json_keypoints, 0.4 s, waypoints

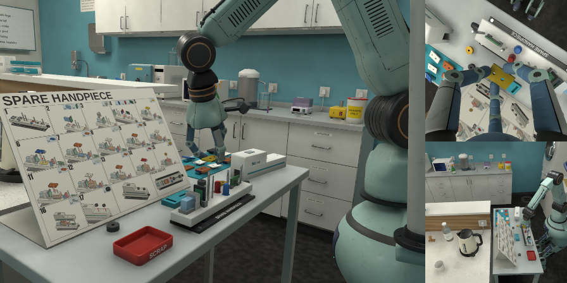R 351 142 119, -1 -32 -95, 2 95 -32, 26, tips 0 -18 145, 21 9 146, -21 9 146. Base. Camera -75 800 327, 53 -82 -22, -83 -55 4
{"arm": {"points": [351.7, 180.9, 232.9, 350.0, 120.1, 126.8, 351.0, 163.8, 111.9], "thumb": [0.0, -18.1, 144.7], "index": [21.1, 9.0, 146.2], "middle": [-20.5, 8.5, 146.2]}, "base": [0.0, 0.0, 0.000]}

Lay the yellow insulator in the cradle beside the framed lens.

{"arm": {"points": [320.1, 232.4, 232.5, 317.8, 180.1, 123.4, 318.1, 209.8, 113.7], "index": [12.6, 7.4, 143.6], "middle": [-12.1, 7.1, 143.5]}}
